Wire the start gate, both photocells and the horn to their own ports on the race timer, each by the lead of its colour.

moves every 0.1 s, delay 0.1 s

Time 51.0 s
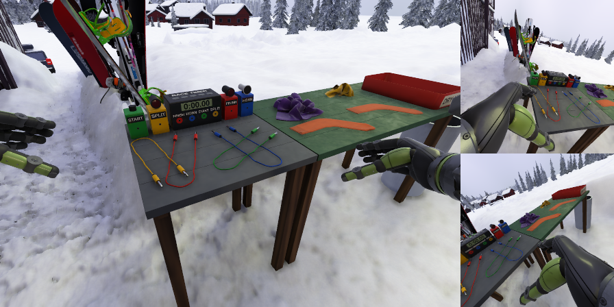C532 R567564342438557553563497577096t515488623i521606624m504606625r487607622l472604602e622594267 L434543324562560551553515417096t515512623i521394624m504394625r487393622l472396602e369565242

hold
B504500504
B514499515
L500500502 B529498529
B542497543
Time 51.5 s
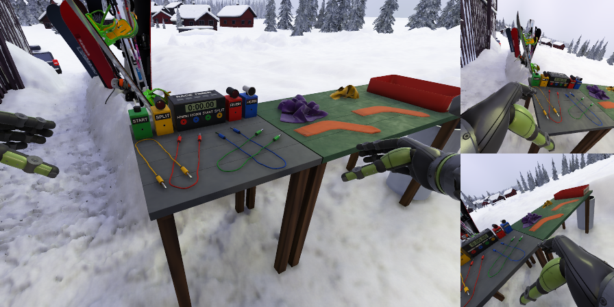C532 R567563342438557554563496577096t515488623i521606624m504606625r487607622l472604602e622594266 L434542324562560551554516417096t515512623i521394624m504394625r487393622l472396602e369565244

B552497553
B558497559
B561497561
B559497560
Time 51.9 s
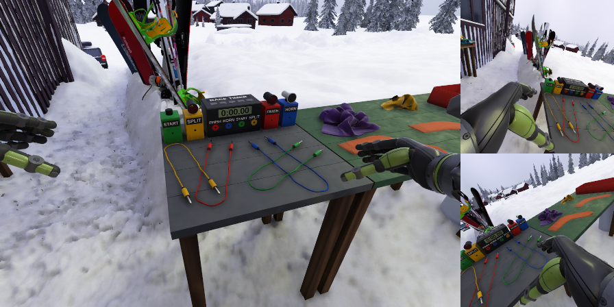C532 R566564342438557553563497577096t515488623i521606624m504606625r487607622l472604602e622594260 L434543324562560551553515417096t515512623i521394624m504394625r487393622l472396602e369565242

R499498499 B553498555
B544498546
B533498534
B519498520
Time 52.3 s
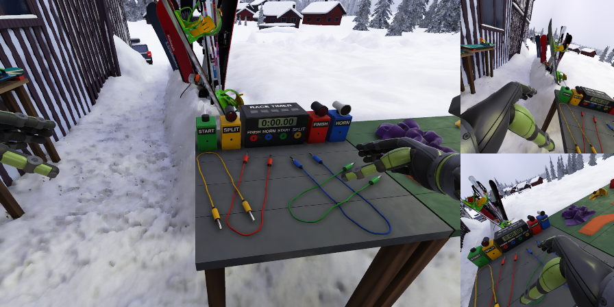C532 R567564341438558553563497577096t515488623i521606624m504606625r487607622l472604602e622594262 L434543323562560550553515417096t515512623i521394624m504394625r487393622l472396602e369565241

L500498496
hold
hold
hold
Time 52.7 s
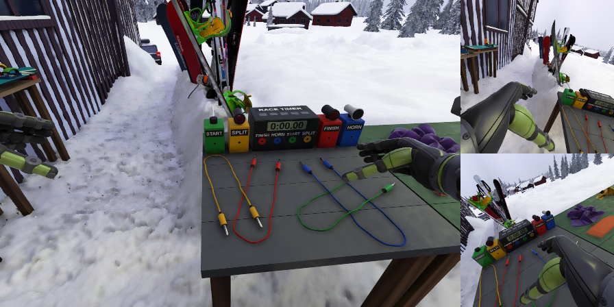C532 R567563341438557553563497577096t515488623i521606624m504606625r487607622l472604602e622594267 L434542323562560551553516417096t515512623i521394624m504394625r487393622l472396602e369565242

hold
hold
hold
hold
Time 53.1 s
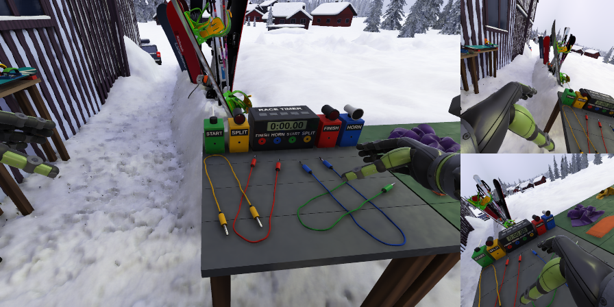C532 R567564342438558553563497577096t515488623i521606624m504606625r487607622l472604602e622594266 L434543324562560551553515417096t515512623i521394624m504394625r487393622l472396602e369565242

hold
Ri499500500m500496500
Ri497500500m500476497r500484501l500495502
Ri496500500m501449480r500456492l502471507
Ri495500500m502445456r502438465l506442491
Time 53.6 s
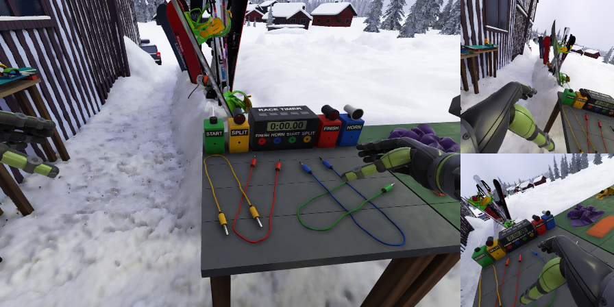C532 R567563342438557553563497577096t515488623i520606624m504598625r487603622l472603603e622594267 L434543324562560551553515417096t515512623i521394624m504394625r487393622l472396602e369565242

Rm502466457r503453448l507442463
Rm501488473r502479458l505467455
Rl501493467
Rm500499495l500500489
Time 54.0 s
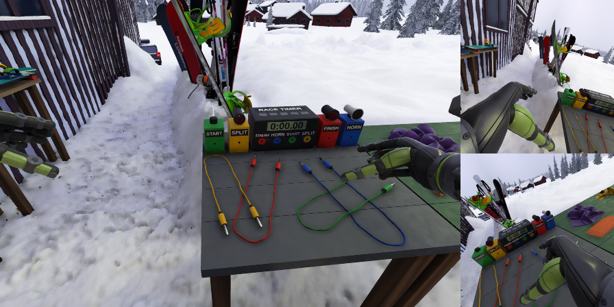C532 R567563342438557553563497577072t515488623i515605624m506545580r490540574l479538573e622594267 L434543324562560551553515417096t515512623i521394624m504394625r487393622l472396602e369565242

Rr500500498l501500498
Rr500500498l501500498
Rr500500498 Li498500500m500512501r500507501l500501500
Rr500500498 Li496500500m500543488r500533498l502518507
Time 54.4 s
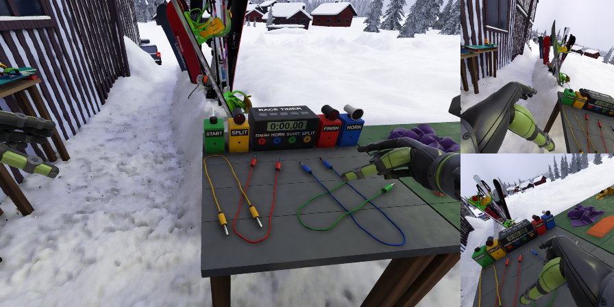C532 R567563342438557553563497577072t515488623i515605624m506544575r490540569l479538562e622594267 L434543324562560551553515417096t515512623i521394624m504394625r487393622l472396602e369565242

Rr500500498l500500499 Li495500500m501558464r502561474l505549500
Lm502544455r502555453l507562474
Li498500500m502520466r504530452l505543455
Lm501505485r502507473l503515461
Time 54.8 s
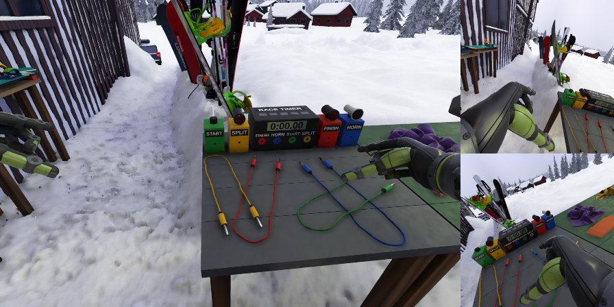C532 R567563342438557553563497577072t515488623i515605624m506544575r490540567l479539560e622594267 L434543324562560551553515417073t515512623i516395624m505452593r489453597l475446602e369565242

Lm501502493l501500480
Lm500500495r500500494
Ll501500496
R500500501500501500500t500505502i500490502 L499500502t500495501i500505501l500500498
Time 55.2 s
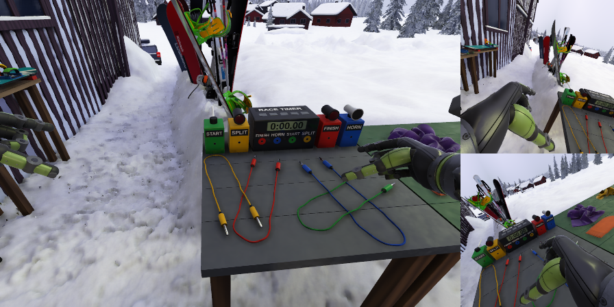C532 R567563342438557553563497577072t515488623i515605624m506544575r490540567l479539560e622594267 L434543324562560551553515417072t515512623i516395624m506457576r490460569l479461561e369565242

R498501503499504500500t500512502i500483502 L495505508498497501500t500488501i500511501
R495502506498508500500t500511501i500484501 L491511517495494501500t500487501i500513501
R491504511497513500500t500512500i500489500e496485524 L484517528494492501500t500487500i500513500
R487507516496517499500t500509500i500489500e489482536 L478523536493491501500t500488500i500513500
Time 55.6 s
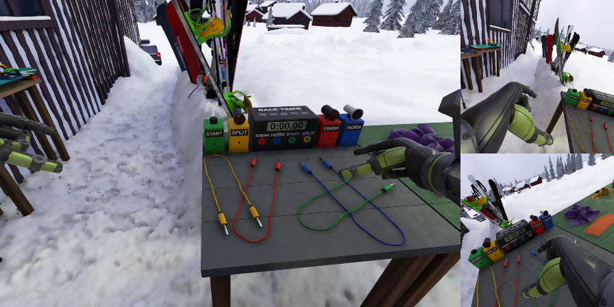C532 R566564343441558556568498573054t515498625i515590626m506544575r490540567l479539560e622592269 L432545327559562551557513419056t515502624i516405625m506456574r490460566l479461559e370566246

R484509521495519499500t500511500i500488500e483482543 L476526540493492501500t500487500i500513500
R483510524495519500500t500511500i500489500e475484545 L476526540494492502500t500487500i500513500
R480512527495518500500t500510500e468487545 L477526540494492502500t500489500i500512500
R478513528495518499500t500510500i500494500e470482541 L478525538494492502500t500491500i500505500
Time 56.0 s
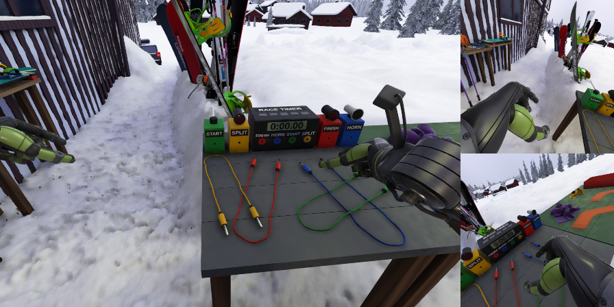C532 R560568352458563566585502553034t515510625i515576626m506544575r490540567l479539560e615584286 L422556344552569551566506425032t515487624i516422625m506456574r490460566l479461559e373571254

R478513527496516499500t500509500e478467533 L481521532495493501500t500493500i500504500
R480513525497515499500t500503499i500493499e484456526 L485516525496493501500t500498500
R482514525496515499500t500502500i500498500e481453524 L488511519496493501500t500501500i499500500
R480516528495516500500t500512497i501487497m500500499r500501499l500500499e469457526 L491508514496494501500t501491498i501510498m500500499r500500499l500500499
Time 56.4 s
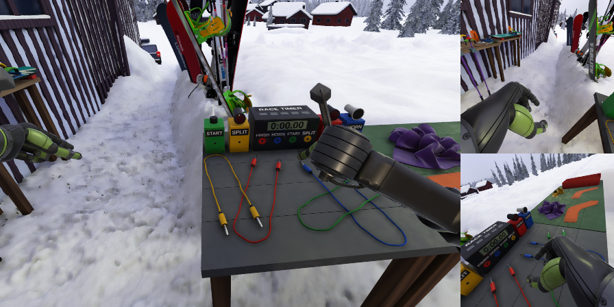C532 R552574364476567570595502530021t515521625i515570625m506544574r490540567l479539560e605571301 L413566358545574550573501432020t515477624i516429625m506456574r490460566l479461559e377574262

R479518530495518500500t502528492i504474491m500500497r500500497l500500498e459467527 L495506509497496501500t500498500i500501500m500501500r500499500l500501500
R480518530495519499500t500501500i500503500m501500500r500501500l500501500e452477524 L498501504t501489498i501510498m500500499r500500499l500500499e502498504
R482519528495518499500i498513503m500500501r500500501l500500501e450486520 L500499500t499503501i499496501m500500501r500500501l500500501e501502501
R484519526496518500500e449493516 Li499497501e501502501
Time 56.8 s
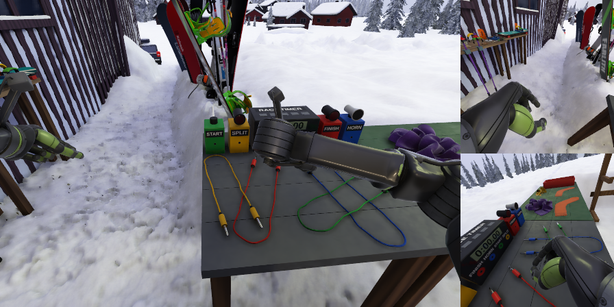C532 R544582377496572570600502503000t516538620i518553621m506544573r490540565l479539558e588557312 L411570363541577549577499437013t516473624i516433625m506457574r490460566l478461559e379574266

R487517523496518500500e451496512
R491516518496516499500e454495508
R494514513497512500500e463496505 Lt500501500
R498513509499507500500e477500502
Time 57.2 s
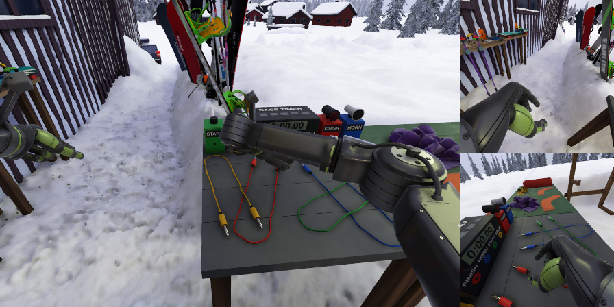C532 R539590387515576564597500477017t515524624i515570625m506544574r490540566l478539560e567554318 L410569362541577550577500437017t515476624i515431626m506457575r490460566l478461560e379575266

R500510506499503500500e485498501
hold
R501499500
hold
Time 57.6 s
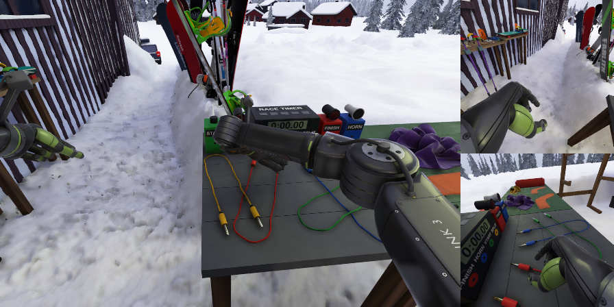C532 R538594390520577561595499470018t515524624i515570625m506544574r490540566l478539560e560553318 L411569362541577549577500437017t515476624i515431626m506457575r490460566l478461560e379574266

hold
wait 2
L502498499
R502499498
hold
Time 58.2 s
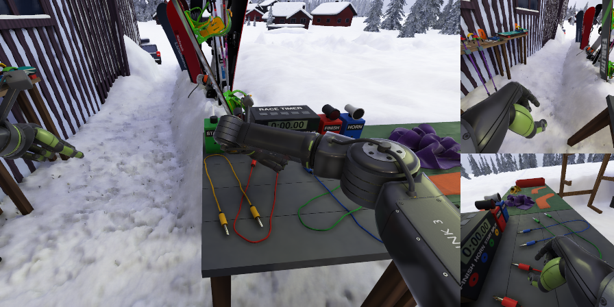C532 R538594390519577561596500471018t515524624i515570625m506544574r490540566l478539560e560553319 L411569362541576550577499437017t515476624i515431626m506457575r490460566l478461560e380574267

L501498498
hold
R501499500
R505504508
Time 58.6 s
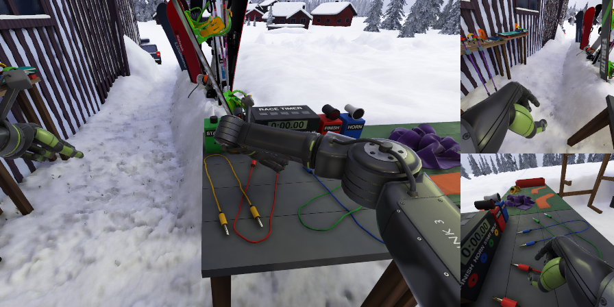C532 R539594390519577561596500471018t515524624i515570625m506544574r490540566l478539560e561553319 L411569362541576550577499437017t515476624i515431626m506457575r490460566l478461560e379574266

R511510517501498501500
R512513518 L501499500
R510512513500498500500
R504508505
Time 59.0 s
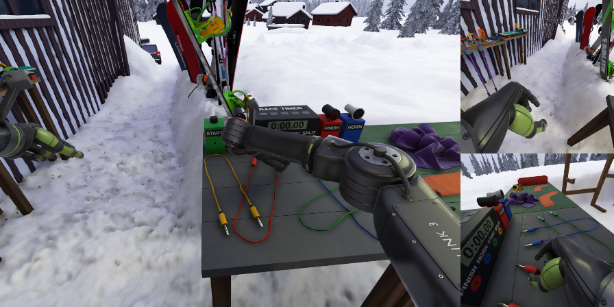C532 R542598397518577562596500472018t515524624i515570625m506544574r490540566l478539560e560555319 L411569362541577549577499437017t515476624i515431626m506457575r490460566l478461560e379574266

hold
R501499499
hold
hold
R502501500
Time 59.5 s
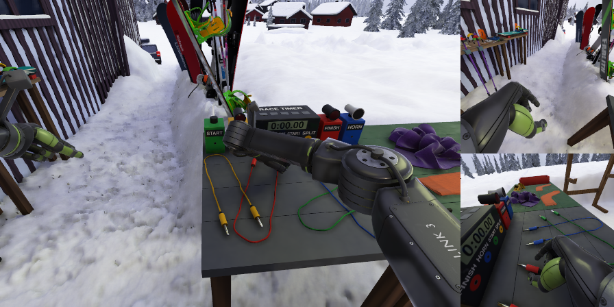C532 R543600398517577562596500473018t515524624i515570625m506544574r490540566l478539560e560556319 L411569362541577550577499437017t515476624i515431626m506457575r490460566l478461560e379574266

R502503501
R503504501
R503503501
R503504501
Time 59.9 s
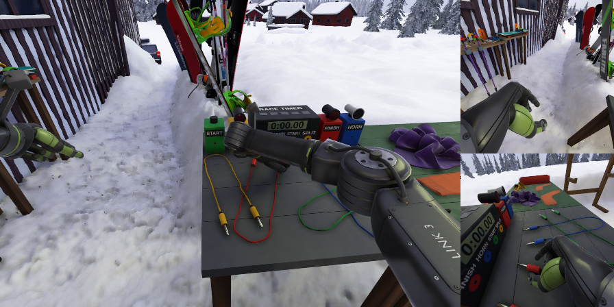C532 R543601398517577562596500474018t515524624i515570625m506544574r490540566l478539560e560557319 L411569362541577549577499437017t515476624i515431626m506457575r490460566l478461560e379574266

R502505501501500500500
R502505500
R502504500
R502504500
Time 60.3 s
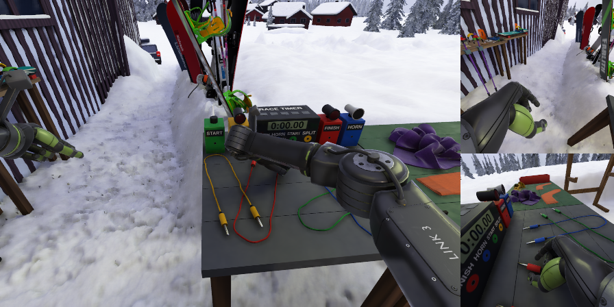C532 R544604399517576562596500473018t515524624i515570625m506544574r490540566l478539560e560558319 L411569362541577549577499437017t515476624i515431626m506457575r490460566l478461560e379574266

R501503500
R501502499
R501502499
R501503499
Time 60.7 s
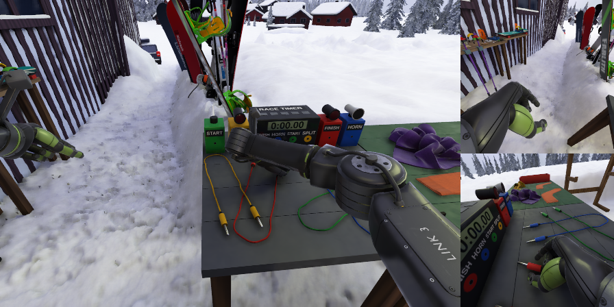C532 R544605399517576563596500474018t515524624i515570625m506544574r490540566l478539560e559559319 L411569362541577549577499437017t515476624i515431626m506457575r490460566l478461560e379574266

R501503499
R501503499
R501502499
R501502499
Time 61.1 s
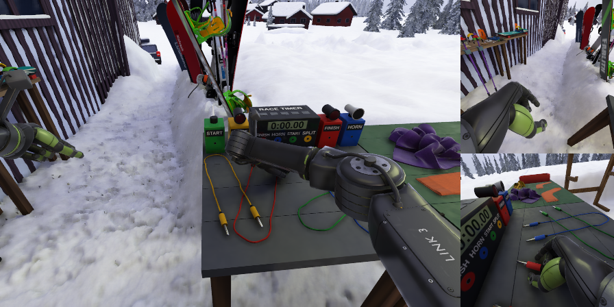C532 R544607399517576563596500473018t515524624i515570625m506544574r490540566l478539560e559560319 L411569362541577549577499437017t515476624i515431626m506457575r490460566l478461560e379574266

R501502499
R501504499
R501499499
hold
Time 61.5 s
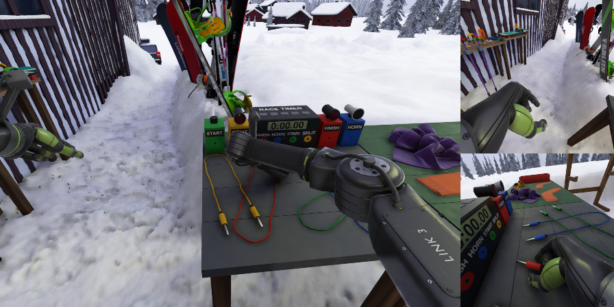C532 R544608399517576563596500473017t515524624i516569625m506544574r490540566l478539560e559560319 L411569362541576550577500437017t515476624i515431626m506457575r490460566l478461560e380574267

Ri499501500
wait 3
R500501499
R500502499
hold
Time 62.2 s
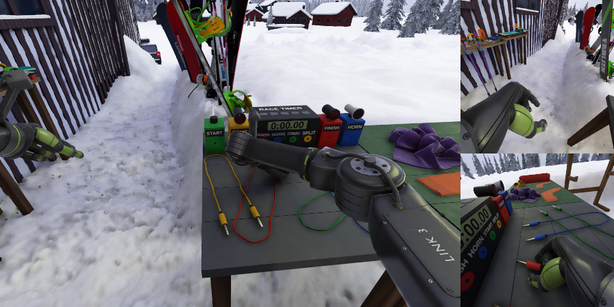C532 R544607399517576563596500473018t515524624i515570625m506544574r490540566l478539560e559560319 L411569362541577550577499437017t515476624i515431626m506457575r490460566l478461560e379574267

R501502499
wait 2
R501504500i499502500
R500505500t500504500i499497500
R500506499
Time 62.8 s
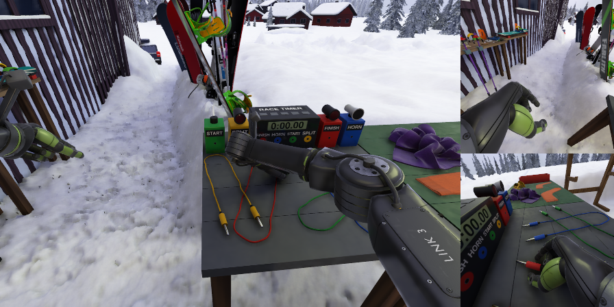C532 R544608399518576563596500473017t515524624i516569625m506544574r490540566l478539560e559560319 L411569362541576550577500437017t515476624i515431626m506457575r490460566l478461560e380574267

hold
Rt499504500i499496500
hold
Rt499504500i499496500
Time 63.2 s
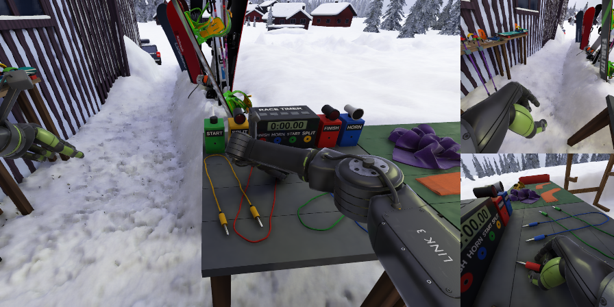C532 R545608399518576563596499473012t516528624i516567625m506544574r490540566l478539560e559560319 L411569363541576550577500437017t515476624i515431626m506457575r490460566l478461560e380575267

Rt499504500i499495500
R499506500i500495500
Rt499504500i500494500
Rt500504500i500493499
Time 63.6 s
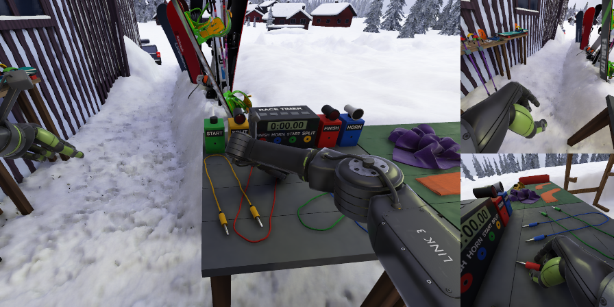C532 R545607399518576563596499473008t515532624i516566626m506544574r490540566l478539560e559560319 L411569363541576550577500437017t515476624i515431626m506457575r490460566l478461560e380575267

Rt500504500i500492499
Rt499504500i500491499
Rt499504500
Rt500501500i500495499
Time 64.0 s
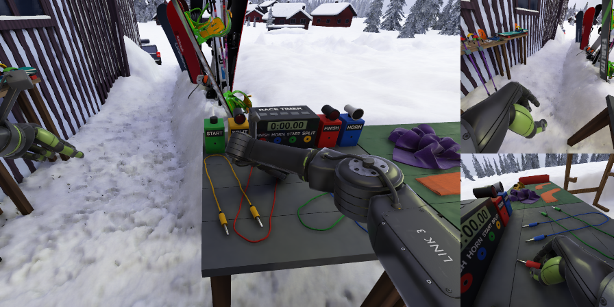C532 R545607399518575563596499473003t516536625i516563627m506544574r490540566l478539560e559560319 L411569363541576550577500437017t515476624i515431626m506457575r490460566l478461560e380575267

Rt500510496i501486495m500500499r500500498l501500499
Rt502520491i504476490m500500497r500500497l501500497
R499505500t503528487i505470486
R500501500t502527488m500500497r500500497l501500497
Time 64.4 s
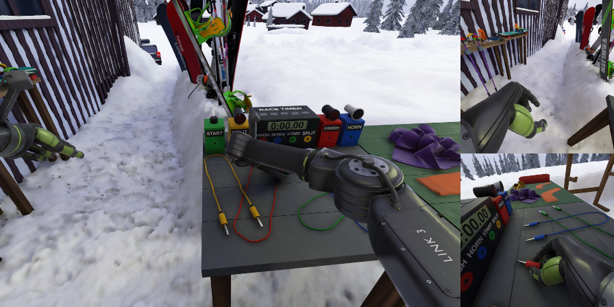C532 R544608399518576563596500473000t517538624i519561626m506544572r490540564l479539558e559560319 L411569363541576550577500437017t515476624i515431626m506457575r490460566l478461560e380575267

R502495500t501525489m500500497r500500497l501501497
R505487499499497501500m500500497
R512477498500494500500t503523490i504475489m500500497r500500497l500500498
R526472497501491500500t503515494i503483494m500500497l500500498
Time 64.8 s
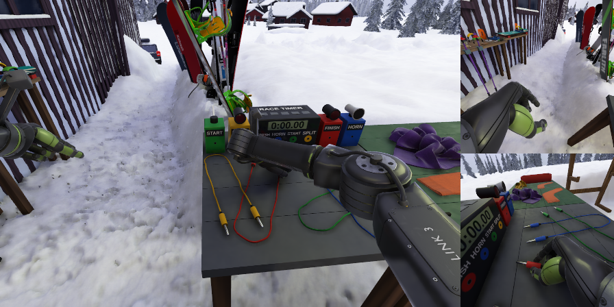C532 R546604399515577562597500476000t515537624i516560626m506544569r490540561l479540555e561559318 L411569362541577549577499437017t515476624i515431626m506457575r490460566l478461560e380574266

R538472496500489500500t502511496i501487495m500500497r500501497l500500498
R546475496500488501500m500500497l500501498
R546479497500488501500t503512496m500500497r500501498
R542484497500488500500t503513496i502487496r500501498l500501499
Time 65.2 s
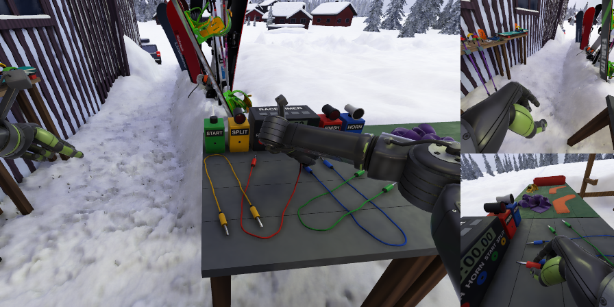C532 R561594398504577564600501492001t515536624i516560625m506544565r490541558l479540552e582551314 L411569362541576550577500437017t515476624i515431626m506457575r490460566l478461560e379574266

R535488497500489500500
R525491498501491500500i502488496m500501499r499501499l500501499
R515494498501494500500
R507497499500497500500
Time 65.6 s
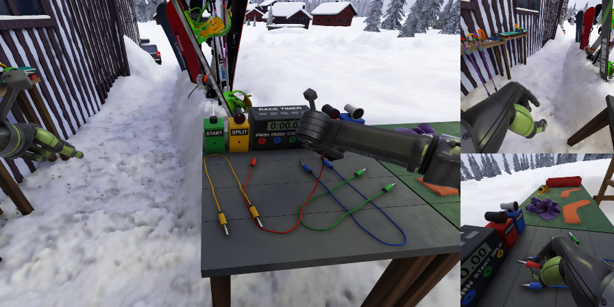C532 R574590397495576564600501508001t516536624i516560625m506544563r490542556l478541551e599548306 L411569362541577550577500437017t515476624i515431626m506457575r490460566l478461560e379574267

Rt501514495r500502499
R500499499
hold
hold
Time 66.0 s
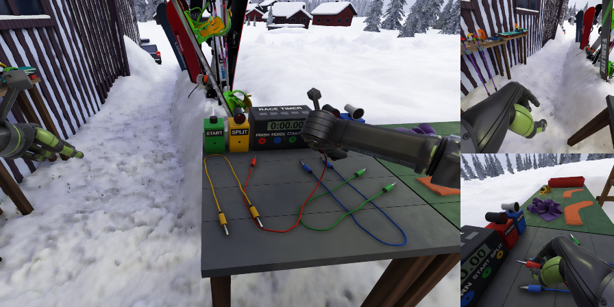C532 R575589397494577564600501509001t515536624i516560625m506545563r490543556l478541551e601548304 L411569362541577549577499437017t515476624i515431626m506457575r490460566l478461560e379574267

B505501500
B513502500
B519502500
B516502500
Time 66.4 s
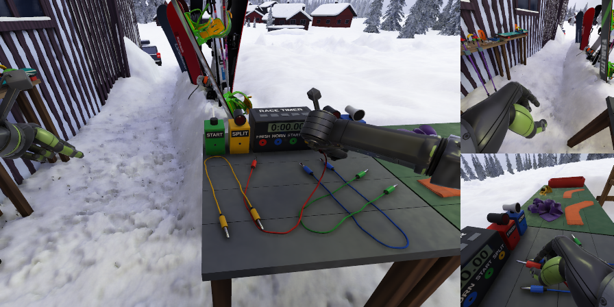C532 R575589397494576564600501509001t515536624i516560625m506545563r490543556l478541551e601549305 L411568363541576550577500437017t515476624i515431626m506457575r490460566l478461560e379575267

hold
hold
hold
hold
